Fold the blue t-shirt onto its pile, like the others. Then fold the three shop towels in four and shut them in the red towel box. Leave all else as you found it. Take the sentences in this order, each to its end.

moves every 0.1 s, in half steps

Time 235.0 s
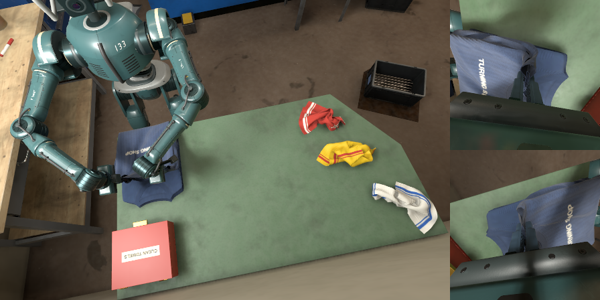C568 R368736312495596528485472595006e312673342 L416737321495596527516528405008e458670368

R507532464506500502500 L507530460506500502500
R505532462506500502500 L507530460506500500500
R505530464506500502500 L505530462508500500500
R503524472504500502500 L505524470
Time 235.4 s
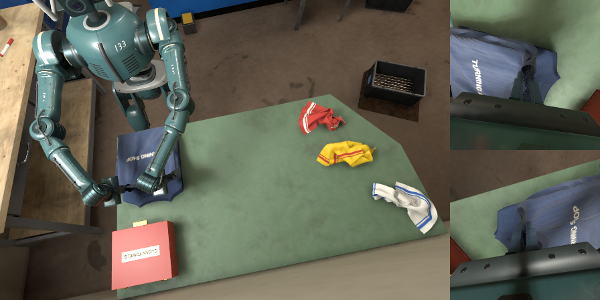C568 R370742305495595532485467593006e326678343 L417743313495595532516532407008e443676364

R502516480502500500500 L504514480502500500500
L504506490502500500500
R500502498
hold
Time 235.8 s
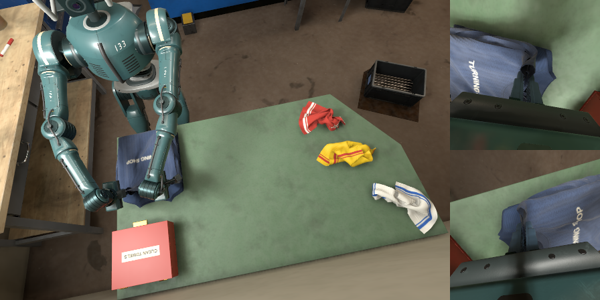C568 R370744301495594534484466593006e332679345 L418746310494594534515535407008e433678363

hold
hold
hold
hold
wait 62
